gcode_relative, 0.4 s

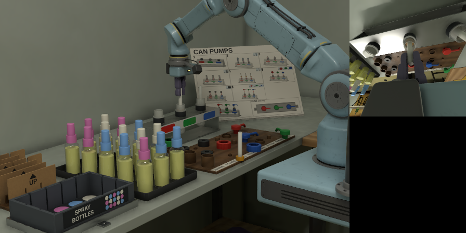R 701 -74 945, 1 0 -100, 9 -100 0, 11. Base. Camera -595 1309 1298, 67 -71 -22, -73 -69 -2

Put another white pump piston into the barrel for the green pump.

G91 G1 X-0.1 Y0.2 Z-5.5 A0.0 B0.0 C0.0 S8.0
